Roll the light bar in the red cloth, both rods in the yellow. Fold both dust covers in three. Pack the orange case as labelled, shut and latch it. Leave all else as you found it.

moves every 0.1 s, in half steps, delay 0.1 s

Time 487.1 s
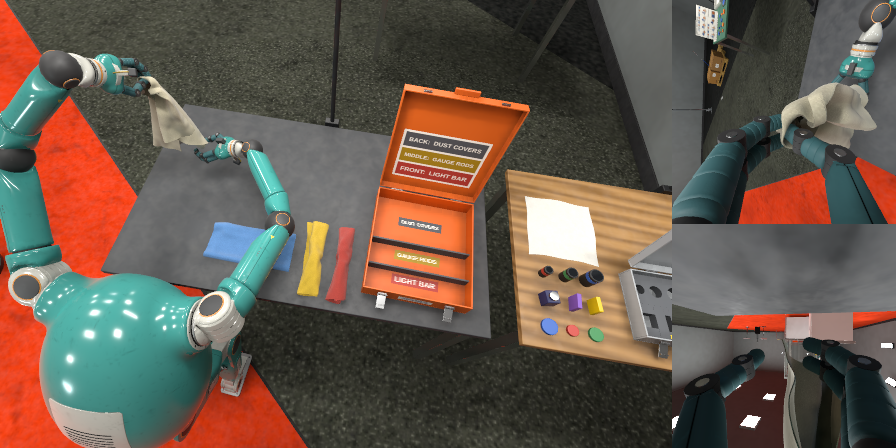C563 R389758463414537535465508406042t500470646i512528647m488528647e469741373 L379669446524566571501573432000t500507646i512495647m488497645e310678386

hold
R500500500500500500500
hold
Rt500504500i500496500m500496500
Rt500505500i500495500m500495500
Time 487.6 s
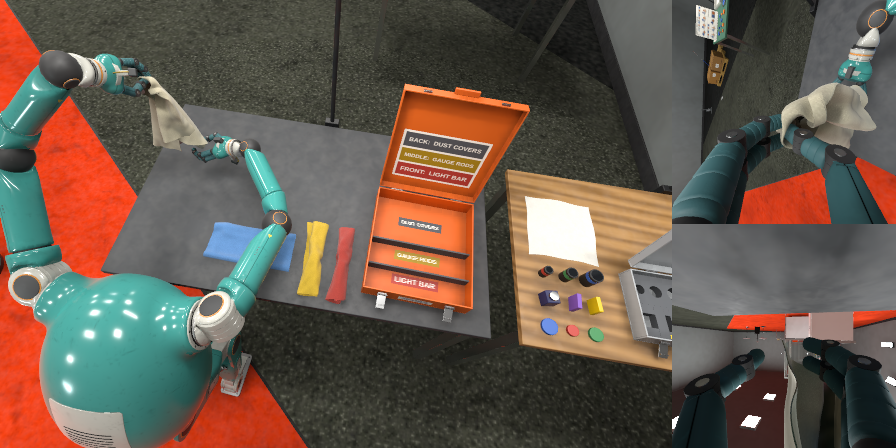C563 R388758464414537535465507406042t500470646i512528647m488528647e466742374 L379669446524566571501573432000t500507646i512495647m488497645e310678386

Rt500505500i500495500m500495500
Rt500505500i500495500m500495500
Rt500505500i500495500m500495500
Rt500505500i500495500m500495500
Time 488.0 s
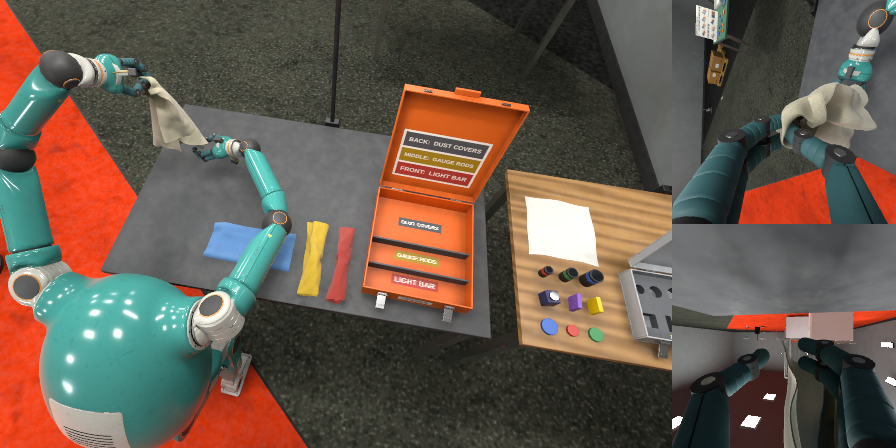C563 R388758464414537535465507406029t500476646i512523647m488522647e466742374 L379669446524566571501573432000t500507646i512495647m488497645e310678386

Rt500505500i500495500m500495500
Rt500505500i500495500m500495500
Rt500505500i500495500m500495500
Rt500505500i500495500m500495500
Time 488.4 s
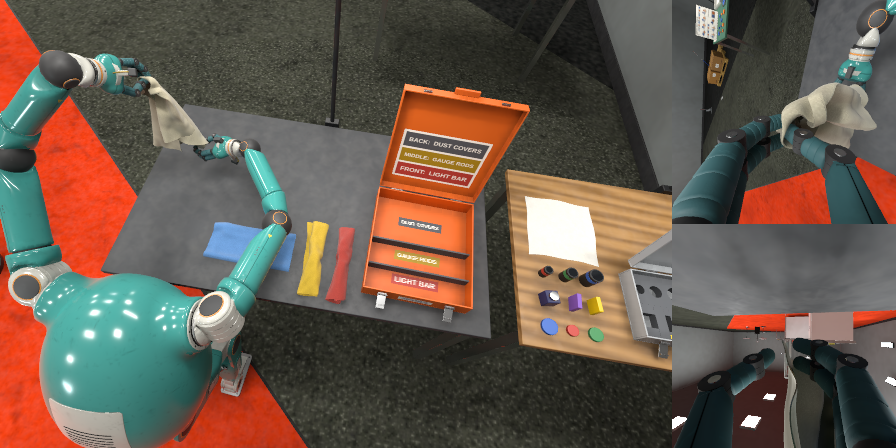C563 R388758464414537535465507406016t500483646i512516647m488516647e466742374 L379669446524566571501573432000t500507646i512495647m488497645e310678386

Rt500505500i500495500m500495500
Rt500505500i500495500m500495500
Rt500505500i500495500m500495500
Rt500505500i500495500m500495500
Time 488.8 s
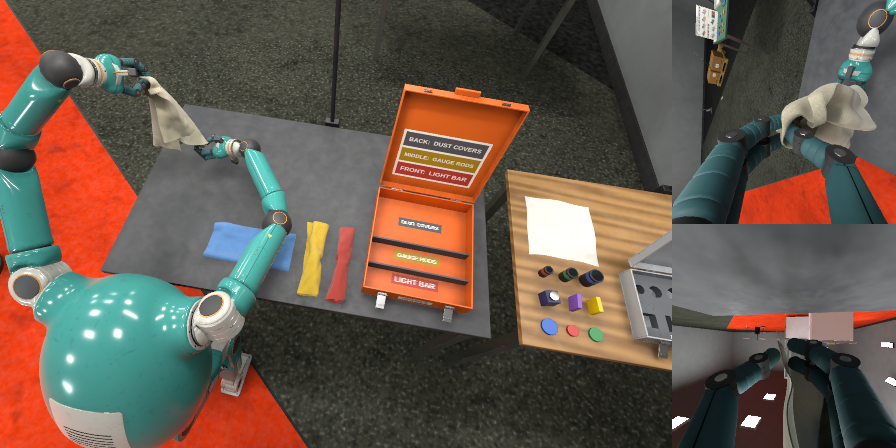C563 R388758464414537535465507406006t500488646i512511647m488511647e466742374 L379669446524566571501573432000t500507646i512495647m488497645e310678386

Rt500505500i500495500m500495500
Rt500505500i500495500m500495500
Rt500505500i500495500m500495500
Rt500506500i500494500m500494500
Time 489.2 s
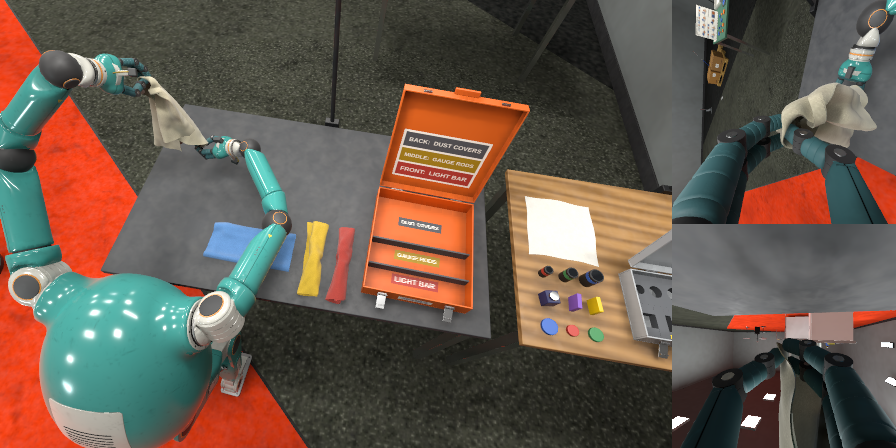C563 R388758464414537535465507406000t500493646i512506647m488507647e466742374 L379669446524566571501573432000t500507646i512495647m488497645e310678386

Rt500506497i500495498m500495498
Rt500518490i500485493m500485493
Rt500529482i500477487m500476487
Rt500531480i500475486m500474486
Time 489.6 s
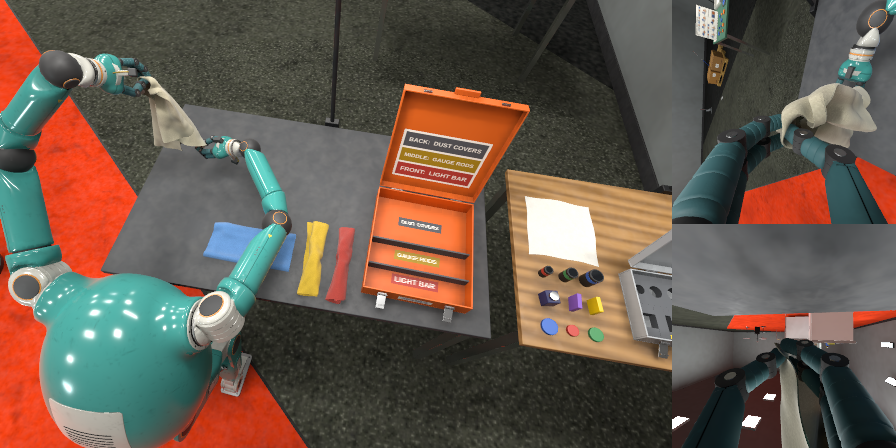C563 R388758464414537535465507406000t500495646i512503647m488504647e466742374 L379669446524566571501573432000t500507646i512495647m488497645e310678386

Ri500477487
hold
Ri500481488
Rm500476486
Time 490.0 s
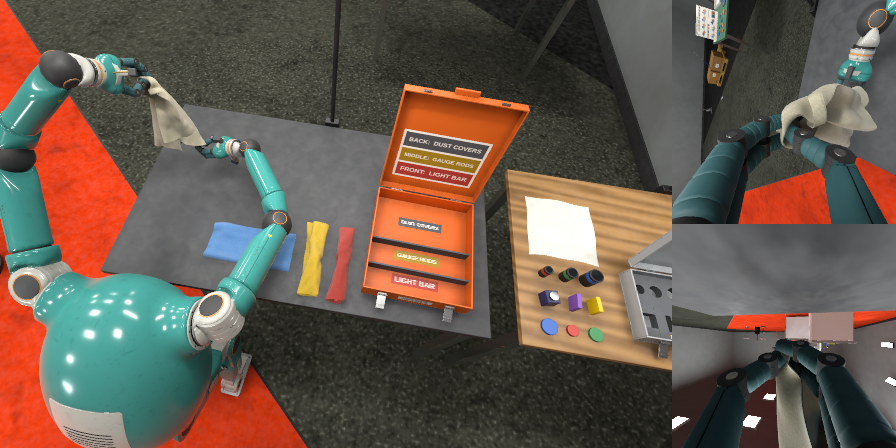C563 R388758464414537535465507406000t500497645i512499645m488504647e466742374 L379669446524566571501573432000t500507646i512495647m488497645e310678386

hold
hold
hold
hold
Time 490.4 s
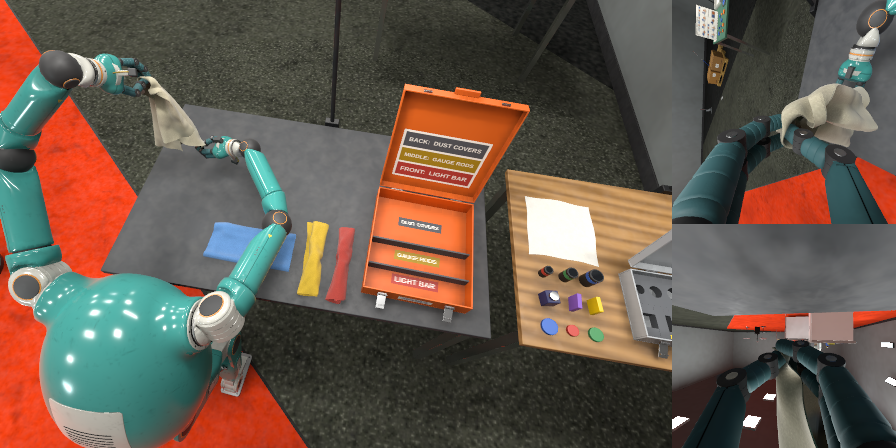C563 R388758464414537535465507406000t500497645i512499645m488504647e466742374 L379669446524566571501573432000t500507646i512495647m488497645e310678386

hold
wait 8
R518478491501504495500 L481504500495502491500
R536456483502508487500 L461508500490502483500
R544444480501510483500e554440481 L447510502488502479500
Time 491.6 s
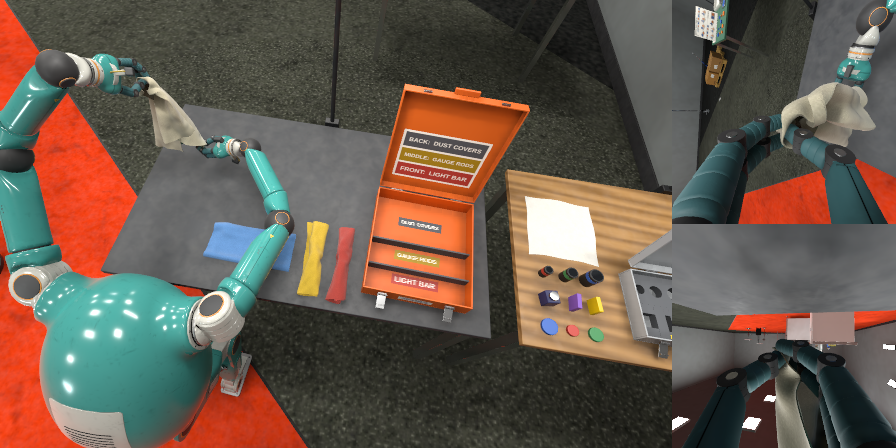C563 R391755463416539537464509407000t500497645i512499645m488504647e468740373 L376669446527567569503571430000t500507646i512495647m488497645e308679386

R541444480501510483500e547436481 L450510502488504479500
R540444481502510485500e544436476 L453514503488504479500
R537442480502508485500e533442480 L456516501488504479500
R533436480503508482500e525438480 L459518502486504480500
